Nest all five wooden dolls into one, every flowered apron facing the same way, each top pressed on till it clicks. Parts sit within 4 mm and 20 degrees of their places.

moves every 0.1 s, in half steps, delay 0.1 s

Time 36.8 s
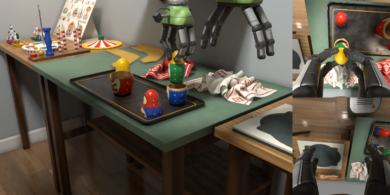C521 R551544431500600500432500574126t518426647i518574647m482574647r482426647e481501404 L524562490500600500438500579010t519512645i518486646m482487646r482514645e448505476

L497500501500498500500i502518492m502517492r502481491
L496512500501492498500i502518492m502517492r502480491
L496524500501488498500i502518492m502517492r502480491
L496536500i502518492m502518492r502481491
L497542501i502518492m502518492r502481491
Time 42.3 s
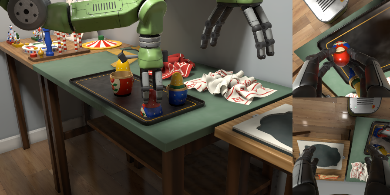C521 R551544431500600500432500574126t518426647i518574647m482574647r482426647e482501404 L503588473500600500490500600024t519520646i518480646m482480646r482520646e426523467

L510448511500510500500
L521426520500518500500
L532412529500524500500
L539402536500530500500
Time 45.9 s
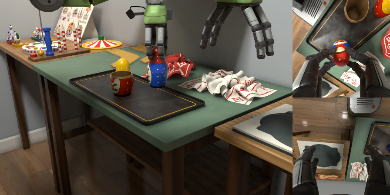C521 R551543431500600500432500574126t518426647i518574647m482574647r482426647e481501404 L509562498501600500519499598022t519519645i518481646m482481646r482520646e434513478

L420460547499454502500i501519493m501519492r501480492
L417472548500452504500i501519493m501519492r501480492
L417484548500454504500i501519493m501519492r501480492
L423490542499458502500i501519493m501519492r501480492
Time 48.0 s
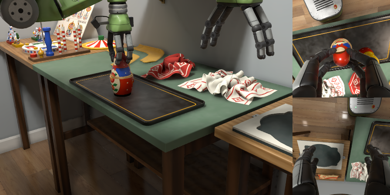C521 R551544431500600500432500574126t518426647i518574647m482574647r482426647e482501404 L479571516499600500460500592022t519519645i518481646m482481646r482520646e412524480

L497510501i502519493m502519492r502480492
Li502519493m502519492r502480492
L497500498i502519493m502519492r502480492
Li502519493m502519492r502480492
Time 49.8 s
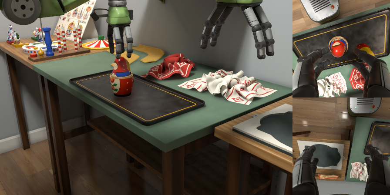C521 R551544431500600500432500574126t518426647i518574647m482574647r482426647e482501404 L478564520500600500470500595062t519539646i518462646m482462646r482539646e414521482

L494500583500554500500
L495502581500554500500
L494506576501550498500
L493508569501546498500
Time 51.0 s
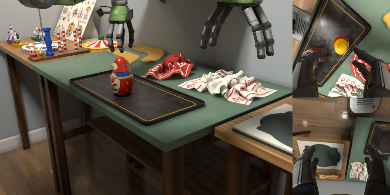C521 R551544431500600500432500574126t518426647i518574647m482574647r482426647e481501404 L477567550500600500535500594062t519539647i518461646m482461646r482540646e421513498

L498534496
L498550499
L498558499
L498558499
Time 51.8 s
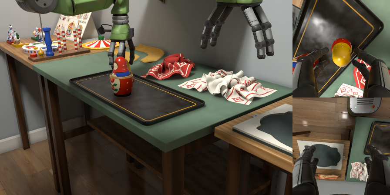C521 R551544431500600500432500574126t518426647i518574647m482574647r482426647e481501404 L477583550499600500535501594062t519539647i518461646m482461646r482540646e421517498

hold
hold
hold
Lt500497500i500503501m500503501r500497501
Lt500492500i500508501m500508501r500492501
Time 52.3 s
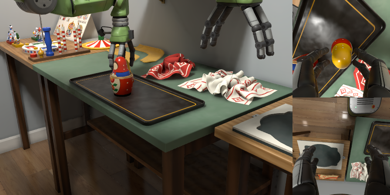C521 R551544431500600500432500574126t518426647i518574647m482574647r482426647e481501404 L477585549500600500535500594062t519539647i518461646m482461646r482540646e420517497

Lt500488499i500512500m500512500r500488500
Lt500488500i500512500m500512500r500488500
hold
Lt500496499i500507498m500507498r500493498
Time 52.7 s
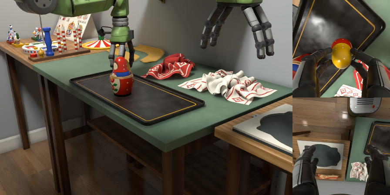C521 R551544431500600500432500574126t518426647i518574647m482574647r482426647e481501404 L477585549500600500535500594041t519528646i518471647m482471647r482529647e420517497

L498496499t500491497i500514496m500514496r500487496
L498492499500498500500t500486495i500521493m500521493r500480493
L499476495500488500500t499488496i500517495m500517495r500483495
L498460487500476500500t499491497i500513496m500513496r500487496
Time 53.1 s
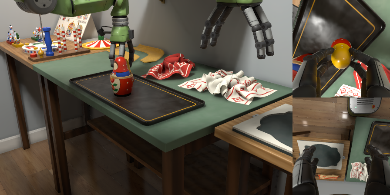C521 R551544431500600500432500574126t518426647i518574647m482574647r482426647e481501404 L478584549500600500534500594034t519525646i518475646m482475646r482525646e420517497

L498448480500456500500
L497444470500440500500t500489497i500515496m500515496r500485496
L499440467500430500500t500487496i500517494m500517494r500482494
L500436465499424502500t500486496i500519494m500519494r500480494
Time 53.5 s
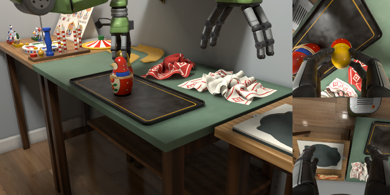C521 R551544431500600500432500574126t518426647i518574647m482574647r482426647e481501404 L477576547500600500512500599034t519525646i518475646m482475646r482525646e419518495

L500434465497422501500
L500434462497422501500
L500436462499422502500
L499436464499420502500
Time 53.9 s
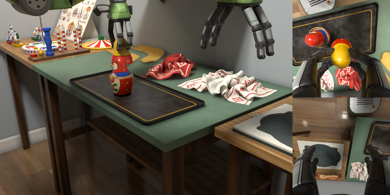C521 R551544431500600500432500574126t518426647i518574647m482574647r482426647e482501404 L478562538501600500453500589033t519524646i518475646m482476646r482525646e418517491

L500446462499418502500
L501458461497416501500
L501474461497414501500
L499488460499410502500
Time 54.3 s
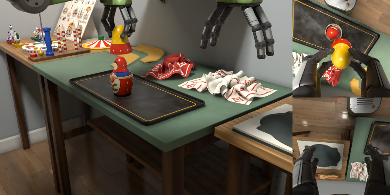C521 R551544431500600500432500574126t518426647i518574647m482574647r482426647e482501404 L478551532501600501416500555033t519524646i518475646m482476646r482525646e418515489

L500496458499410502500
L500498458500410500500
L499498460498414499500
L499498464498422499500
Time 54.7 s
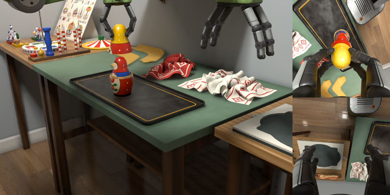C521 R551544431500600500432500574126t518426647i518574647m482574647r482426647e482501404 L478549522500600501401500485033t519524646i518475646m482476646r482525646e417515484

L499500471498438499500
L499502478500454500500
L497500489499474502500
L498498496e487460494
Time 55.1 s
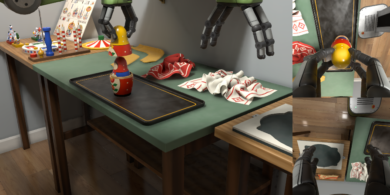C521 R551544431500600500432500574126t518426647i518574647m482574647r482426647e482501404 L479549516500600500418501443033t519524646i518475646m482476646r482525646e415515481

Lt499489496i500516495m500516495r500484495
Lt499491497i500513496m500513496r500488496e487464494
hold
hold
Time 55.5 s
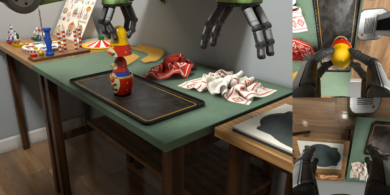C521 R551544431500600500432500574126t518426647i518574647m482574647r482426647e482501404 L479549516500600500421500439033t519524646i518475646m482475646r482525646e415514481

L497514498501502498500
L498532499501504498500e495518497
L497548501500504500500e491518495
L497552501t500490497i500514496m500514496r500486496e489514495
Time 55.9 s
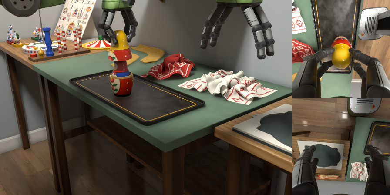C521 R551544431500600500432500574126t518426647i518574647m482574647r482426647e482501404 L479553515500600500420500441034t519525646i518475646m482475646r482525646e415517481

L497556501t500488496i500516495m500516495r500484495
L498552499t500487496i500518494m500518494r500482495
L498538499t499486496i500519494m500519494r500481494
L497522498
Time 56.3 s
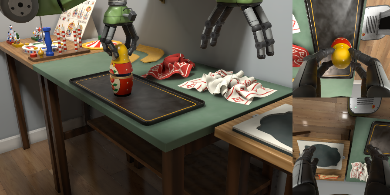C521 R551544431500600500432500574126t518426647i518574647m482574647r482426647e482501404 L479565516500600500419499441033t519525646i518476646m482476646r482525646e413520480

L497512501i500519493
L497512501t500491497i500513496m500513496r500488497
L498514499
L497516498t500490497i500514496m500514496r500486496
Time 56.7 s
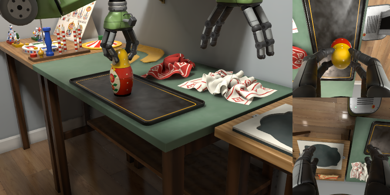C521 R551544431500600500432500574126t518426647i518574647m482574647r482426647e482501404 L479568516500600500419500441033t519525646i518476646m482475646r482525646e412522480

L497516498t499488496i500516495m500516495r500484495
Lt499487495i500518494m500518494r500482494
Lt499486496i500519494m500519494r500481495
hold
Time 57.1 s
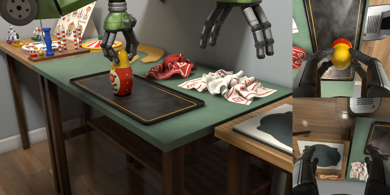C521 R551543431500600500432500574126t518426647i518574647m482574647r482426647e482501404 L479568516501600500419501441033t519525645i518476646m482476646r482525645e412522480

Lt500490497i500514496m500514496r500485496
L494508499t500496499i500505499m500505499r500495499
L494504499t500501500i500499500m500499500r500501500
L497500498t500501500i500499500m500499500
L497496498t500502500i500498500m500498500r500501500
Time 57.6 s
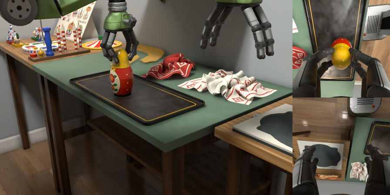C521 R551544431500600500432500574126t518426647i518574647m482574647r482426647e482501404 L479568516500600500419500441035t519526646i518475646m482475646r482526646e412522480

L495494497t500502500i500498500m500498500r500502500
L497488498t500506500i500493500m500494500r500506500
L497468498t499512500i500487500m500486500r500512500
L493448496t499516501i500483501m500483501r500516501
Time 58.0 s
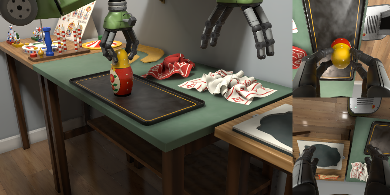C521 R551544431500600500432500574126t518426647i518574647m482574647r482426647e482501404 L479567516500600500419500441042t519529646i518471646m482471646r482529646e412522480

L472434485t500516501i500483501m500483501r500516501
L447430472i500489500m500489500r500511500
L429432464t500505500r500506500
L425440461
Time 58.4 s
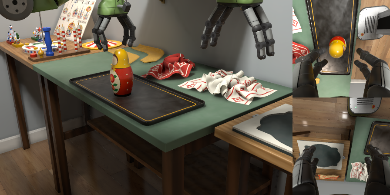C521 R551544431500600500432500574126t518426647i518574647m482574647r482426647e482501404 L475557514501600500419501441076t518546647i518454647m482454647r482545647e409518478

L436452466
L455466475
L475482487
hold
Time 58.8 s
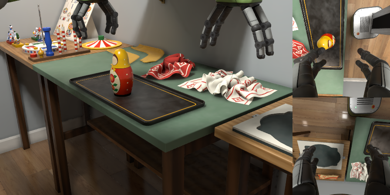C521 R551543431500600500432500574126t518426647i518574647m482574647r482426647e482501404 L461544506501600500419501441082t518549647i518451647m482451647r482549647e397511471

hold
hold
hold
Le490480497
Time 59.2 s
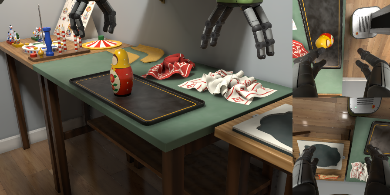C521 R551544431500600500432500574126t518426647i518574647m482574647r482426647e482501404 L460544506500600500419500441082t518549647i518451647m482451647r482549647e397509471

L495498497
L495500497
hold
Le490482497
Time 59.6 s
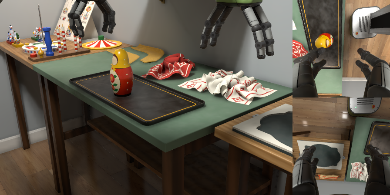C521 R551543431500600500432500574126t518426647i518574647m482574647r482426647e482501404 L460544505500600500419500441082t518549647i518451647m482451647r482549647e396509471

hold
hold
hold
hold
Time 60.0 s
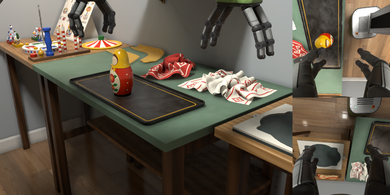C521 R551544431500600500432500574126t518426647i518574647m482574647r482426647e482501404 L460544505500600500419500441082t518549647i518451647m482451647r482549647e396509471

hold
hold
hold
hold
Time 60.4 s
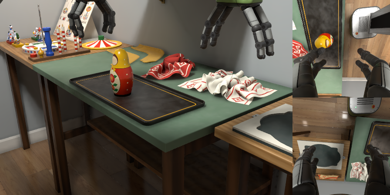C521 R551544431500600500432500574126t518426647i518574647m482574647r482426647e482501404 L460544505500600500419500441082t518549647i518451647m482451647r482549647e396509471

done
